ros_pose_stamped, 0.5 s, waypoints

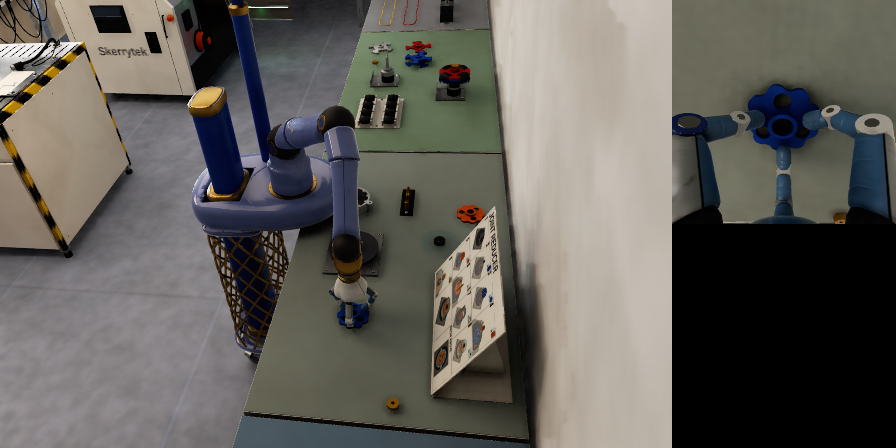R 316 -441 16, 0 0 -100, 87 -50 0, 46, tips 0 -32 135, 26 16 133, -27 15 133. Base. Camera 550 -1479 1249, -18 74 -65, 98 16 -9
pose: {position: {x: 0.3159, y: -0.4411, z: 0.0160}, orientation: {x: 0.866, y: 0.501, z: -0.003, w: 0.001}}
gripper: {position: 0.0461}
thumb: {thumb_x: 0.0000, thumb_y: -0.0317, thumb_z: 0.1349}
index: {index_x: 0.0265, index_y: 0.0156, index_z: 0.1333}
middle: {middle_x: -0.0268, middle_y: 0.0151, middle_z: 0.1334}
base: {forward: 0.0000, left: 0.0000, turn_left: 0.000}

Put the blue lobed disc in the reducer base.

pose: {position: {x: 0.3160, y: -0.4400, z: 0.0039}, orientation: {x: 0.866, y: 0.500, z: -0.002, w: 0.002}}
gripper: {position: 0.0252}
thumb: {thumb_x: 0.0000, thumb_y: -0.0212, thumb_z: 0.1321}
index: {index_x: 0.0170, index_y: 0.0101, index_z: 0.1326}
middle: {middle_x: -0.0173, middle_y: 0.0096, middle_z: 0.1327}
base: {forward: 0.0000, left: 0.0001, turn_left: 0.000}
